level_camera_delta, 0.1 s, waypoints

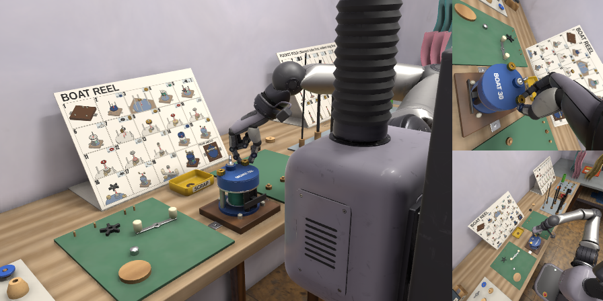R 24 320 799, 0 100 0, -97 0 23, 5, tips 10 26 104, 13 50 105, 5 37 54, -9 35 49. Base. Camera 429, -2 35 94, 100 5 0

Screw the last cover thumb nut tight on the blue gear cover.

R500500499500499500495t506513496i502487495m500500499r500500499 B500500500
